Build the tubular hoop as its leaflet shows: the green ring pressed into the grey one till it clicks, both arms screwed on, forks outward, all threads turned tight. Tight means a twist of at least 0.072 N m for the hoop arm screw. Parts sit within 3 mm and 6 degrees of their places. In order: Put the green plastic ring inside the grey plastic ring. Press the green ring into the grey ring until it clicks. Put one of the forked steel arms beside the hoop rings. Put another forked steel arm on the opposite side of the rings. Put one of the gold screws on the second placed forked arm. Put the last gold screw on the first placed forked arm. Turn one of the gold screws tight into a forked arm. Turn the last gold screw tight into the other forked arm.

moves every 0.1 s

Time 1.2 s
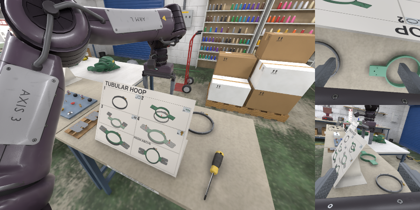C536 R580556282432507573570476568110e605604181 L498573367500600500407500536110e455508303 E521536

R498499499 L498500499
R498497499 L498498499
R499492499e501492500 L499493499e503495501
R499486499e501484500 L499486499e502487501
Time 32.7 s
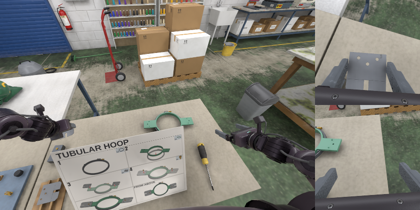C547 R584633331477561576596501528110e604598203 L383634330476582552591500541067e366553231 E493547

L512486502500518500500
L519486504501518500500
L527488507501518500500
L532491509500518500500
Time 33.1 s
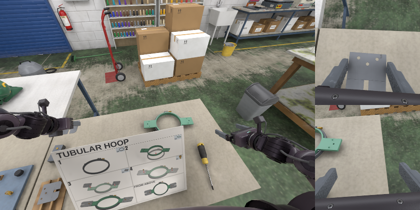C547 R584633331477561576596501528110e604598203 L393628333491582557599500514067e366554227 E493547

L537493510500518500500
L539495510500518499500
L540498509500518499500
L540499509500518500500e504492523
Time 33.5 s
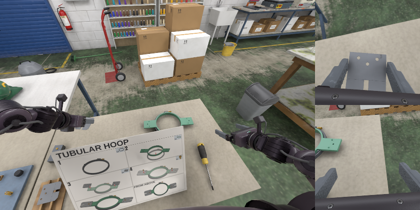C547 R584633331477561576596501528110e604598203 L410627338508582557599500486067e367552234 E493547

L540500509500518500500e505491525
L540501510500518500500e506494526
L540504509500518500500e508495528
L539504508500518500500e510495529
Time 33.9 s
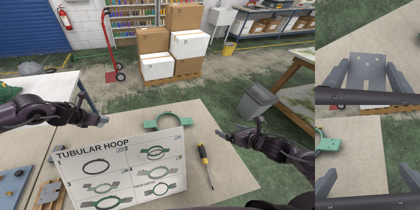C547 R584633331477561576596501528110e603598203 L428629342523582552591500459067e370549246 E493547

L538504508501518499500e511496528
L539505507500518499500
L538506507500518500500
L538508507500518500500
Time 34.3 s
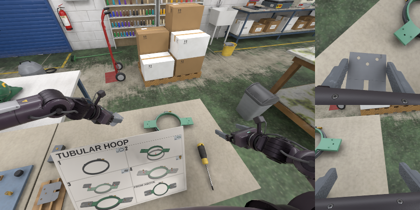C547 R584633331477561576596501528110e603598203 L445632346537582543576500435067e375547259 E493547

L538509507501518500500
L537510506501518500500
L536512505500518500500
L535513505500518499500
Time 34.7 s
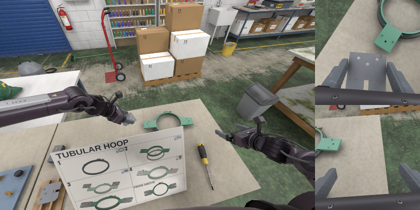C547 R584633330477561576596501528110e603598203 L462637349548582531555500416067e384549272 E493547

L532515503500518499500
L528515502500518500500
L522514501501518500500
L517513499501518500500e523501519
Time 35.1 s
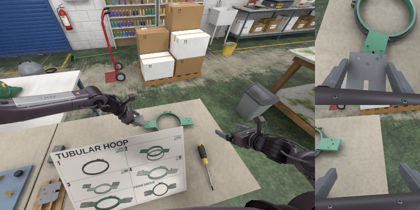C547 R584633330477561576596501528110e603598202 L474644351555582517529500404067e394552282 E493547

L511511498500517500500e522501516
L507508497500516500500
L503504497500510500500
hold
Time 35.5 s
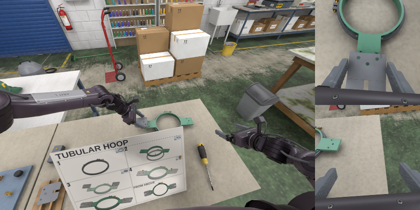C547 R584633330477561576596501528110e603598202 L477647350557582506510500401067e401552287 E493547

hold
L499499499500500500500
hold
L502501499
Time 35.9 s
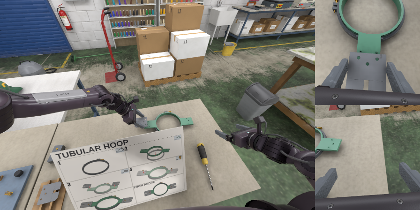C547 R584633330477561576596501528110e603598202 L477647350557582506510500401067e402552288 E493547

L508503499501500501500
L511504500501501501500
L510506499500501501500
L506507499
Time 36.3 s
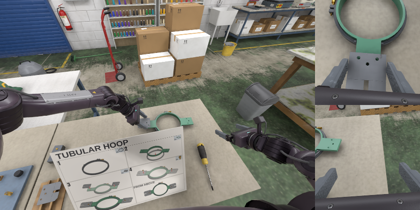C547 R584633330477561576596501528110e603598202 L481650350556583505509500400067e405554290 E493547

L502506499
L499505499501500500500
L499505499
L499503499
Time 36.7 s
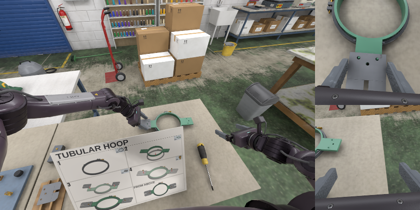C547 R583633330477561576596501528110e603598202 L482653351556583506509501400067e406555290 E493547

L499502499
hold
hold
L499500499500500500513
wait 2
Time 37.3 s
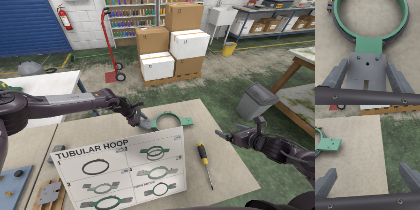C547 R584633330477561576596501528110e603598202 L482653351556582505509501400067e406556290 E493547

hold
hold
hold
hold
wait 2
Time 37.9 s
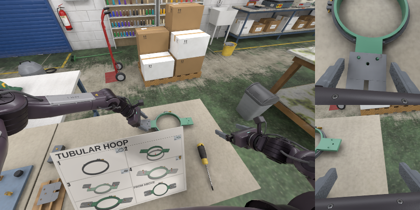C547 R584633330477561576596501528110e603598202 L482653351556583506509501400080e406556290 E493547

R495496504500495500460 L500493499
R490493511499490500460 L499485498500500498500
R485490518499488499460 L497480493500500495500
R481488524499488499500 L494477488501500493500
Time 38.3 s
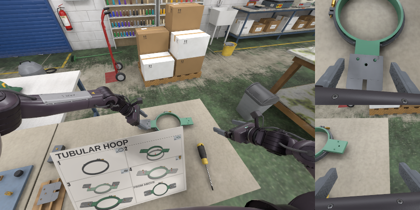C547 R580631336468561572592501540103e609596211 L481648349559581506509500400080e402554289 E493547

R477485529499488499460 L490473483501500492500
R475482533499488499460 L487474479500500491500
R474481535500488500460 L488477479500500491500
R475482535500489500460 L490482482501501492500
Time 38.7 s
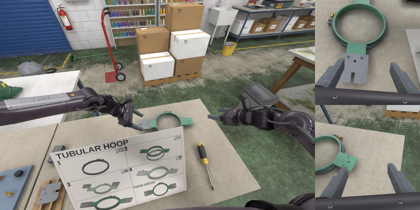C547 R569624351456563564582501557065e620588234 L477637342569572507510500400080e390551279 E493547

R482486527500491499460e514462546 L494489488500501493500
R488490519500494499471e509466533 L496496493500500495500
R489492514500495500500e504475526 L497499494500500496500
R491492514500495500500e498490526 L498498494500500496500
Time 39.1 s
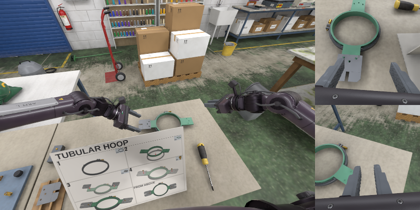C547 R562619361449564558576500565022e624573250 L475634338574567507509500400080e385552274 E493547

R490492516500495500500 L498498495500500497500
R485491520500493500500
R481491523500492499500 L499500499
R481491525500491499500
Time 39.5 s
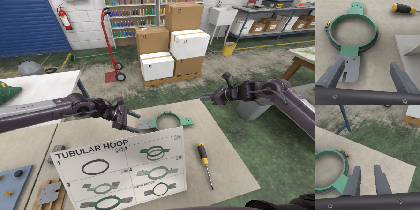C547 R557616371444564553569500573022e618580263 L474634337576565507509500400080e384553273 E493547

R481493524500489499500
R483496519500488499500
R488502512499488499500
R494504505500491499500
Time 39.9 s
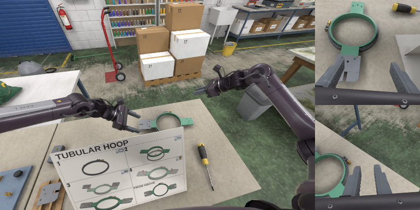C547 R550616379437566541555500584022e609582279 L475634337576565507509500400080e384553272 E493547

hold
R500500498500500500500
R500499498
hold
